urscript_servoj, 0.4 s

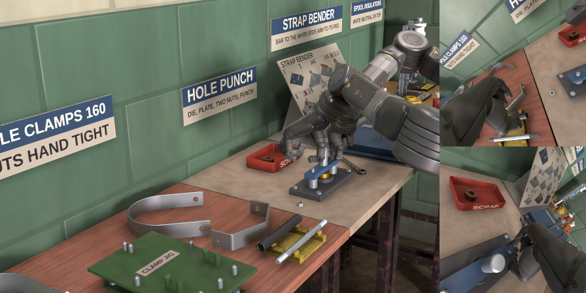R joints 123 14 -114 94 -90 101 -38, 515 -110 57, 0 0 -100, 35 -94 0, 3, tips 13 34 106, 18 60 107, 6 43 65, -10 41 57, -21 40 52. L joints 127 48 -102 109 79 -75 62, 535 189 153, 0 0 -100, -100 0 0, 14, tips 18 -26 106, 17 -67 107, 6 -44 75, -10 -40 66, -21 -39 60. Torso joints 191. Base. Camera 247 1334 606, 37 -87 -33, -92 -38 -4
servoj([2.1433, 0.2468, -1.9948, 1.6320, -1.5639, 1.7636, -0.6713]) # right
rq_move(247) # right
set_thumb([0.013, 0.034, 0.106]) # right
set_index([0.018, 0.060, 0.107]) # right
set_middle([0.006, 0.043, 0.065]) # right
set_ring([-0.010, 0.041, 0.057]) # right
set_little([-0.021, 0.040, 0.052]) # right
servoj([2.2250, 0.8424, -1.7754, 1.8987, 1.3755, -1.3050, 1.0904]) # left
rq_move(217) # left
set_thumb([0.018, -0.026, 0.106]) # left
set_index([0.017, -0.067, 0.107]) # left
set_middle([0.006, -0.044, 0.075]) # left
set_ring([-0.010, -0.040, 0.066]) # left
set_little([-0.021, -0.039, 0.060]) # left
set_torso([0.191])
set_base([0.000, 0.000, 0.0000])

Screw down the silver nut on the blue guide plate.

servoj([2.1369, 0.2009, -2.0137, 1.5425, -1.4815, 1.8006, -0.5768]) # right
rq_move(255) # right
set_thumb([0.020, 0.041, 0.103]) # right
set_index([0.020, 0.052, 0.103]) # right
set_middle([0.006, 0.044, 0.063]) # right
set_little([-0.021, 0.041, 0.051]) # right
servoj([2.2225, 0.8425, -1.7765, 1.8973, 1.3745, -1.3025, 1.0899]) # left
set_thumb([0.017, -0.026, 0.106]) # left
set_middle([0.006, -0.043, 0.074]) # left
set_ring([-0.010, -0.040, 0.065]) # left
set_base([0.000, 0.000, 0.0004])
